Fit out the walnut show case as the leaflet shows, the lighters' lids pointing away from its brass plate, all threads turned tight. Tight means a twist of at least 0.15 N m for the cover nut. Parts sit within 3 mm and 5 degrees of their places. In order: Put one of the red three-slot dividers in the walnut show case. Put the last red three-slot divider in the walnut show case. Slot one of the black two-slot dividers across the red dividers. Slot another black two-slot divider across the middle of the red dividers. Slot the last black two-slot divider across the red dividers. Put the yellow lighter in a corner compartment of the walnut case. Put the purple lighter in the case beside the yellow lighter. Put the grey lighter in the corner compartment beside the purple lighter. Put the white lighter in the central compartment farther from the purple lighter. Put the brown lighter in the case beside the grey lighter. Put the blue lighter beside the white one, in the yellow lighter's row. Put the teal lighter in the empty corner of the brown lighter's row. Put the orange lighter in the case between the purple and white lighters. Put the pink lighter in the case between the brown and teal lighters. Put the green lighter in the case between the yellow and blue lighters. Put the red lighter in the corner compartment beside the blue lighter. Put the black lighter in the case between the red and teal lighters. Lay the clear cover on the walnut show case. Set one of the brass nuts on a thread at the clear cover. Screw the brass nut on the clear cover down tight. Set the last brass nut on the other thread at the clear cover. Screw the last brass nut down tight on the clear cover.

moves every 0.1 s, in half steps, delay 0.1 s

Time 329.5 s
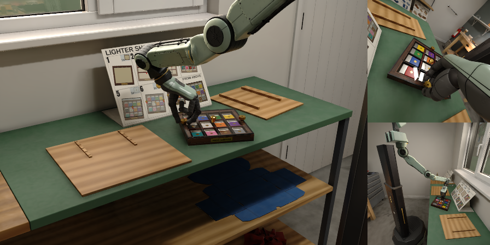C523 R502645592500600500600500507020t520537649i531575650m509576650r487550570e533561530

R500500498500440500500t500496500i500504500m500504500
R502502498502434500500i500502500
R502502498502426500500
R502500498502420500500r500499505
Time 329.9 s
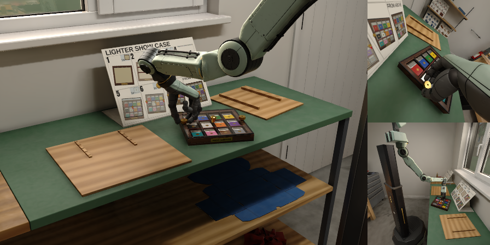C523 R502644592500600499582500558027t519533649i531578650m509580650r487550570e545574517

R502500498500418500500r500499507
R502502498500418502500i500501500m500499500r500499507
R500502500502422502500r500499505
R502500500502426502500
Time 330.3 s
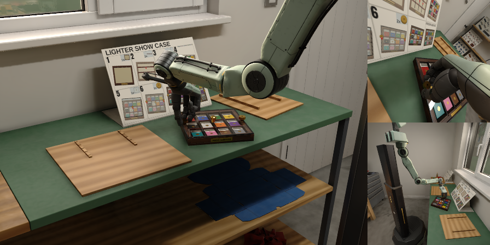C523 R502644592501600499540501592027t519533649i531579650m509579650r487549577e560582506

R502500500500430502500r500500502
R502500500500434502500
R500500500500438502500
R500502500500442502500
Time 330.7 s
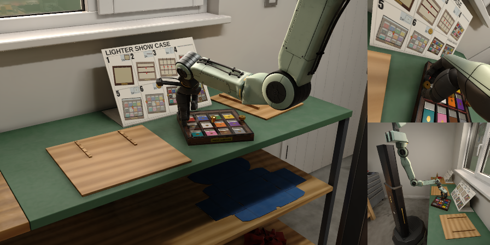C523 R502644592501600500489501599027t519533649i531579650m509579650r487549579e570585500

R500502500500446502500
R500500500500448502500
R500500500500448502500
R502500502498450502500
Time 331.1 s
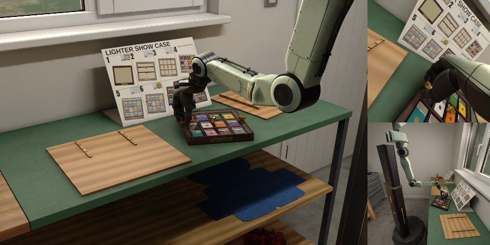C523 R502644592501600500450501586027t519533649i531579650m509579650r487549579e574585500

R502500502498450502500
R500500502500448502500
R500500500500446500500
R500500500498444500500
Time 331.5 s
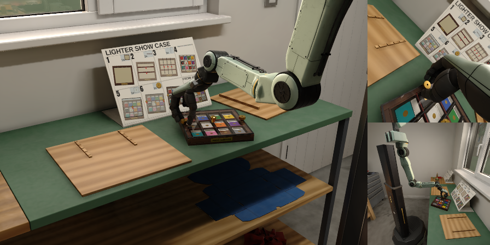C523 R503644592501600501420500560027t519533649i531579650m509579650r487549579e573585504

R500500502498442500500
R502500502498438500500
R502500502498432500500
R500500502498428500500
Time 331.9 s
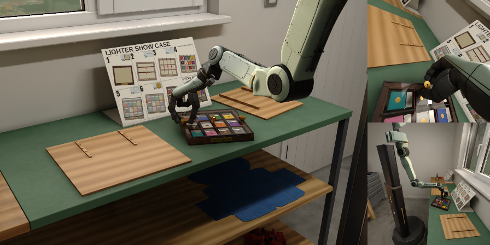C523 R503644592501600501402500518027t519533649i531579650m509579650r487549579e570581516

R500500502498424500500
R500500502498420498500
R500500500498422498500
R500500500498428498500
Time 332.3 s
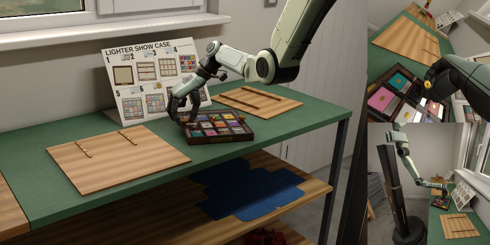C523 R503645592500600501408500461027t519533649i531579650m509579650r487549579e563572534

R500500500498434498500
R500498500498444498500
R500498498498450498500
R498498498500456498500t500502500i500498500m500498500
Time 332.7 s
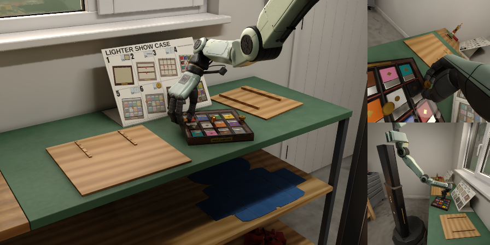C523 R503645592500600500440500420027t520533649i531579650m509579650r487549579e554560547

R500498500500472498500t500504499i500499500m500498499
R500500500500488500500t501511497i499496499m499495498r500500498
Rt500501500i500499500m499500500r500500501
Rt500503500i500499500m500498500r500499500
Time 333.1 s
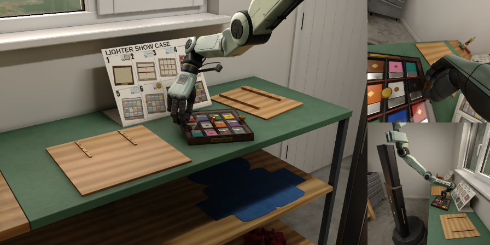C523 R502645593500600500451500413019t520538648i530577649m508576649r487549578e550555551

Rt501508498i500497499m500496499r500500497
Rt500498500i500500501m500501500r500500499
Ri500500501m500501501r500500501
R500498500t500504499i499500500m500499500
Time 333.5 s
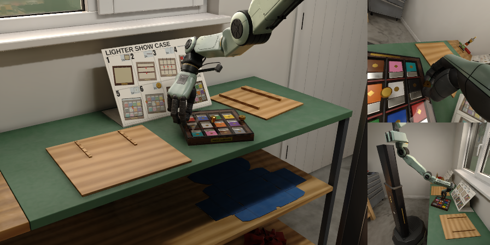C523 R502645593500600500451500413021t520536648i531577650m508576649r487548578e550555551

R502498500500500498500t501515497i499494498m500493498r500501498
R502498500t502524492i499490496m500489495r500500496
R500498500500506500500t502523492m499489495
R500498498500524500500i499490497m499488495r500500497
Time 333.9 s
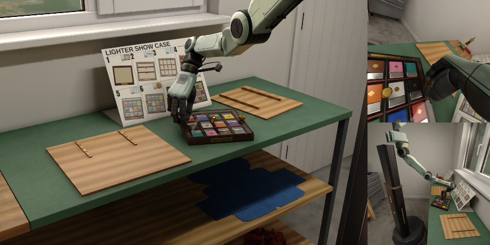C523 R503645593501600500450500413015t520540648i530575649m508575649r487549576e550556551

R500498498500542500500r500500497
R500498498500550500500r500500497
R500498498500558502500r500501497
R500496498502566502500r500501497
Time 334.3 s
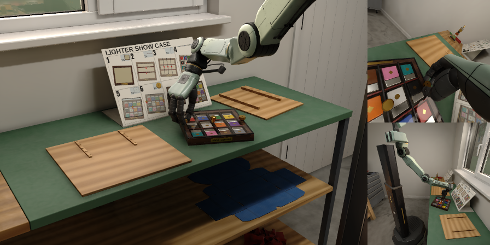C523 R503645593501600500426501433015t519540648i531574649m507574649r487548573e559567540

R500496498502572500500
R500498498500580500500t503520493i498491497m500490496r500501497
R500498498500582502500i498492497m500491496
R500498498502580502500t502519494r500501498
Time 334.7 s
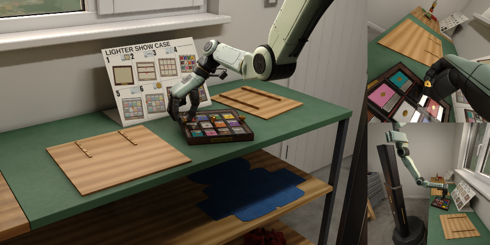C523 R503645592501600499401501483015t520540648i531574649m507574649r487550569e567578523

R498498498502574500500i499492498r500502499
R498498498502570500500
R498498498502566500500
R498498500502562500500
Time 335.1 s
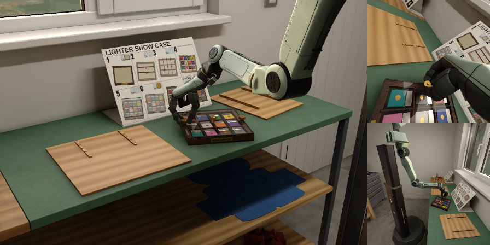C523 R503645592501600499410501543015t519540648i531574649m508574649r487552568e572584508

R498498500504558500500t502518494i499493498m500492497
R498498500504556500500t502517495i499494498
R498498500502554500500t502516495m500493497
R498498500502552500500t502515495m500493497
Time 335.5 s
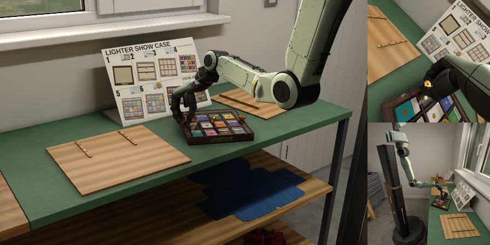C523 R503644592501600499436501577015t519540648i531574649m508574649r487552568e574585501

R498498500502552500500t502514495i499495498
R498498502502552500500t502514496
R498498502502554500500
R498498502502556500500t502518494i498493498m500492497
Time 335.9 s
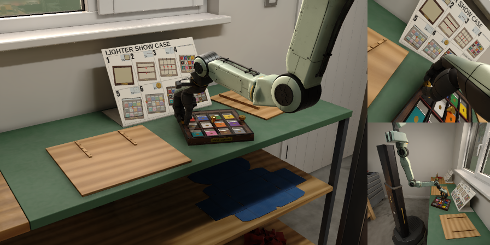C523 R503645592500600499466501594016t520540648i531575649m508574649r487552568e572585499

R498498502502558498500t502520493i498492497m500491496
R498498502500560498500m500490496
R498498502500564498500
R498498502500570498500t503521493i499491498
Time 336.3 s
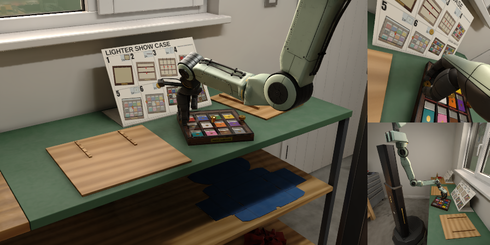C523 R502645591500600499510501600015t520540648i530575649m508574649r487552568e565584503

R498498502502576498500t503522493
R498498504502578498500m499489496
R498498504500580498500t502521493m499490496
R498498504500582498500t502519494i498493498m499491497
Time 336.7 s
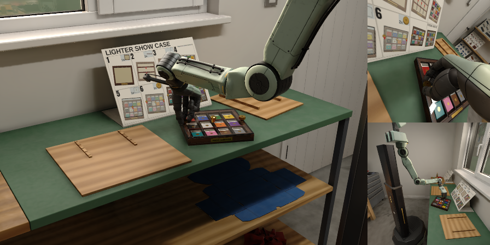C523 R502645592500600500562500578015t520540648i531574649m508574649r487552568e551578512

R500498504500580498500t502516495i499494498m500493498
R500498504498574498500t502514496i499495499m500494498
R502498504498568498500t502513496i499496499
R502498502500556498500t501512497m500495498
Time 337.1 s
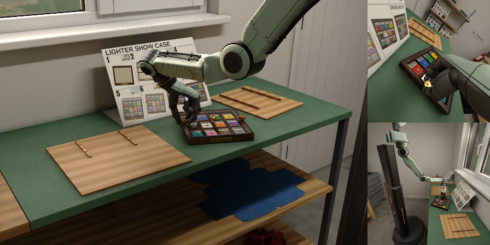C523 R502645592500600500597500525016t520539648i530574650m508574650r487552568e536565526

R502498502500548500500t501510497i499497499m500496498
R502500502498544500500
R502500502498532500500t501509497i500498499
R502500502498516500500
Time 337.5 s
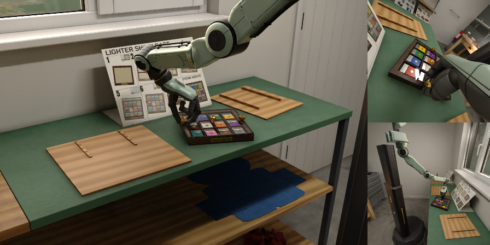C523 R502645592500600500600500496016t520539648i530575650m508574650r487552568e529555536

Rt502513497i500496499m500494498
Rt503517495i499494498m500492497
Rt503520494i499493498m499491497
R502500502500496500500t501509497i499497499m500496498
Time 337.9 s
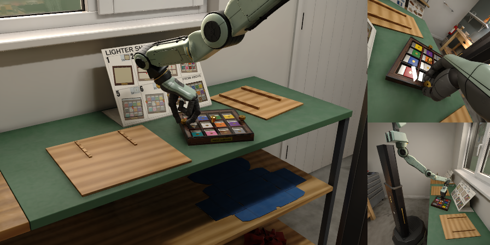C523 R502645592500600500600500492016t520539648i531574649m508574649r487552568e529553537

R502500502500494500500t500499500i500501500m500501500
R502500502500482500500
R500498500500466500500t500499500i500501500m500501500
R500498498500454498500t500499500i500502500m500501500
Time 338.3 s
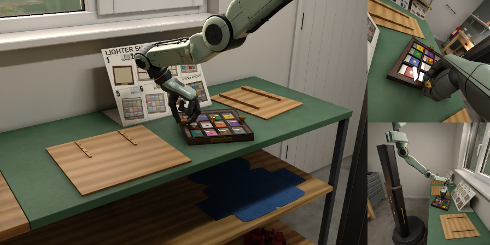C523 R502645592500600500600500503019t520537648i531575649m508575650r487552568e532559532

R502498500500444500500t500499500i500502500m500502500
R502500500500436500500t499498500i500502500m500503500
R502502498500430500500i500501500
R502502498500424500500t499499499m500501500
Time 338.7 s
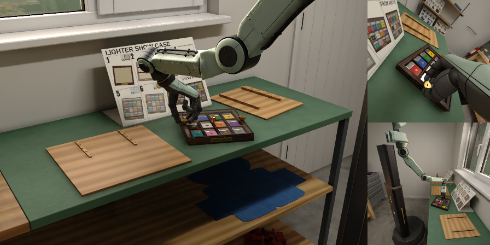C523 R502644592501600499589500545023t519535649i531577649m508578650r487552568e543572519

R500500498502420502500t500499500m500501500r500498504
R500500498502420502500i500501500r500497507
R502500498502422500500r500497507
R502500500500424502500t500499500r500499506
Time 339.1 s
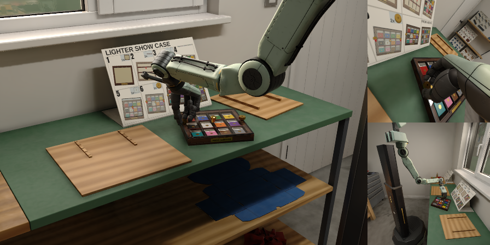C523 R502644592501600499549500587026t519534648i531578649m508579650r487550573e558581507

R502502500500428502500r500499505
R500502500500432502500
R500500500500436502500r500500503
R502500500500440502500
